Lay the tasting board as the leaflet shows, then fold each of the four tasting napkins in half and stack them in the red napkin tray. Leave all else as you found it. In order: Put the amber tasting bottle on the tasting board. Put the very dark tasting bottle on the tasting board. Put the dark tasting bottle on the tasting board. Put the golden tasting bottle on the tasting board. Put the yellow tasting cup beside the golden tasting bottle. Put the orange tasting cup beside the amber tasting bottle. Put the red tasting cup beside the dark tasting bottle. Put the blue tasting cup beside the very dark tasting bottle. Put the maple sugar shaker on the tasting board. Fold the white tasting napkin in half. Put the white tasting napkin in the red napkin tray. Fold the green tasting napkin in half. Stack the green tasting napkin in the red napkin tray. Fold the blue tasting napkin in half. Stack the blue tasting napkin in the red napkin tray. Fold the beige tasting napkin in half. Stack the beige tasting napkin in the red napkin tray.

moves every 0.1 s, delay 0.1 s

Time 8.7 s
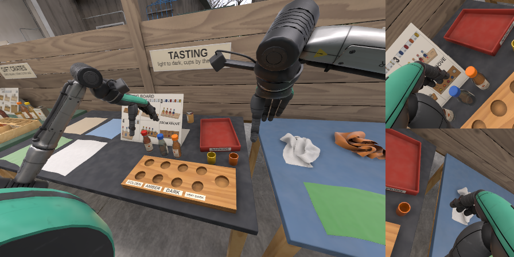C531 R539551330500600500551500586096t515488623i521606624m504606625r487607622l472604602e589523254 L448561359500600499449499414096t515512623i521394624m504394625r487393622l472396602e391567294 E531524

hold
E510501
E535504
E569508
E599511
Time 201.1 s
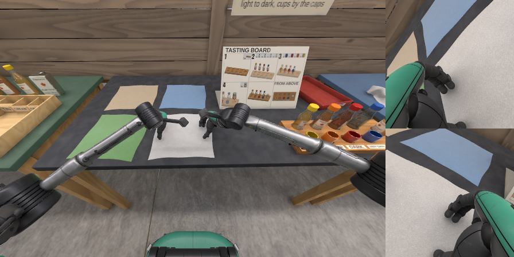C547 R511612351469595501488495599054t515513624i524581625m506581625r490540566l479539559e599568277 L463613350482598504498504400054t515488624i524419625m506418625r490460566l479460560e404583272 E500538

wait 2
Rt500505500i500494500m500494500 Lt500494500i500506500m500505500
R500502500500500500500t500511500i500489500m500489500 L500502500t500488500i500511500m500511500
R500502499501500500500t500512500i500489500m500488500 Lt500488500i500512500m500512500
Rt500510500i500495500m500494500 L500502500501500500500t501489500i500505500m500505500
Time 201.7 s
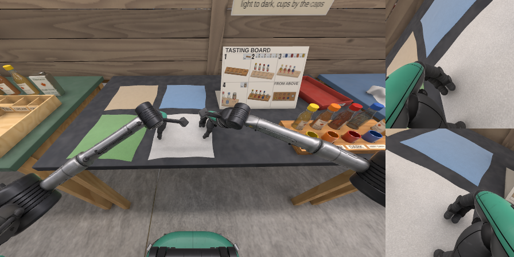C547 R511612352469595501488495599046t515516624i524575625m506578626r490540566l479539559e599568277 L463613350482598504498503400047t514486624i524424625m506423625r490460566l479460560e404583272 E500538

R501502500501500500500t500503500i500497500m500495500 Lt501496500i500503500m500504500
Rt500503500 Lt501495500m500502500
Rt500509498i499494499m500494498r500500499 L499502501501500500500t502497500m500501500
R500502500501500500500t501520494i499489497m499489496r500500497l500500497 Lt502489498i500505499m500504499r500500498l500500498
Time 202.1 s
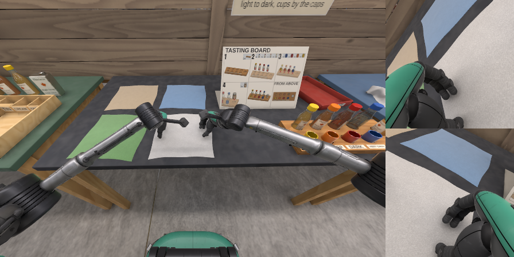C547 R511612351469595503488493599032t516523625i524569625m506570626r490540566l479539559e599568277 L463613350482598504498504400034t514480625i524431625m506431625r490460566l479460560e404583272 E500538

Rt501520494 Lt502482496i499508498m500507498r500500497
Rt499494502i501505501m500504502r500500501l500500501 Lt502482496m500507498r500500497l501500497
Rl500500502 Lt500503501i500496501m500497501r500500501l500500501
hold
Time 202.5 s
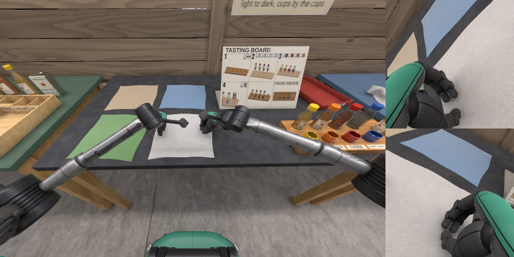C547 R511613351469595504488492599007t516539621i523561623m506561623r490540564l479539557e599569276 L463614350483598505498505400012t516465622i523438624m506437624r490460564l479460558e404583271 E500538

Rt500493501m501506502l500500501
Lt500507501r500500501
Rt499495500m500504500 Lt500507501
R500500500t499495501m500503501 L500500500t500507501
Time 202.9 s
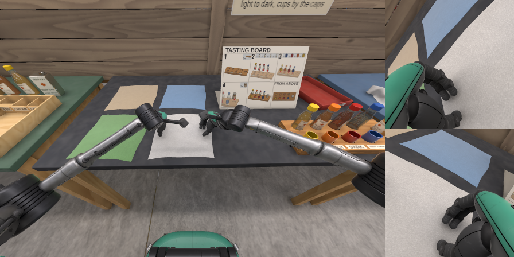C547 R511612351469595504488492599026t516528624i524568625m507568625r490540566l478539559e599568276 L463613350482598505498505400024t515471624i523432625m506432625r490460566l478460559e404583272 E500538

Rt499495501m500503501 Lt501507501
Rt499495501m500500501 Lt501506501
Rm500498499 Lt501505501
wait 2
R500502500 L500502499
R500503500 L500503499t501503501
Rt499498500
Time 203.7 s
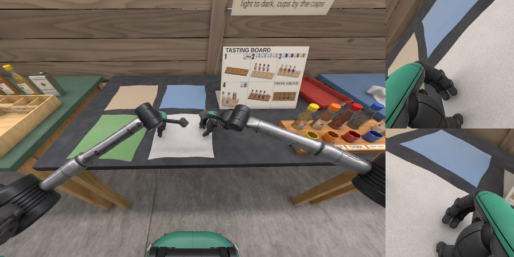C547 R511612351469595504488492599029t515525624i524568625m507569625r490540566l478539559e599568276 L463613350482598505498505400029t515476624i523432625m506432625r490460566l478460559e404583272 E500538

L500503500
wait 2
Rt499502500i500496500m500496500 Lt501496500i500504500m500504500
Rt499503500 L500503500501500500500t501495500i500505500m500505500
Rt499504500i500495500m500496500 Lt501494500i500505500m500505500
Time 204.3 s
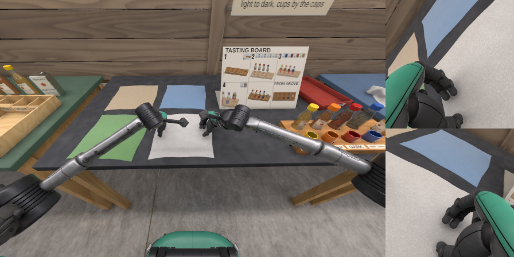C547 R511612352469595503488492599028t515525624i524567625m507568625r490540566l478539559e599568276 L463613350482598505498505400027t514475625i523433625m506433625r490460566l478460559e404583272 E500538

R500503500501500500500i500495500m500496500 Lt501494500i500505500m500505500
Rt500504500i500495500m500496500 L499504501501500500500t501493500i500505500m500505500
R500503501501500500500t500504500i500495500m500496500 Lt501492499i500505500m500505500
Rt499505500i500495500m500495500 Lt501491499i500505500m500505500
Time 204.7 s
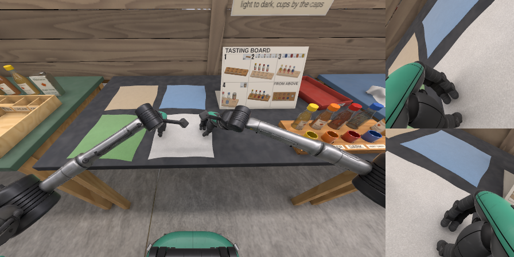C547 R511612351469595504488492599019t516527624i524561625m507562625r490540566l478539559e599569276 L463613350483598506498506400018t514473625i523440625m506440625r490460566l478460559e404583272 E500538

R499503502501500500500t499505500i500495500m500495500 L498504502501500500500t501490499i500505500m500505500
Rt499506500i500495500m500495500 Li500505500m500505500
R499503502501500500500t500508499i500495500m500495500 L499504503502500500500t502490499i500506500m500505500
Rt500509499i500495500m500495500 L499504503t502490499
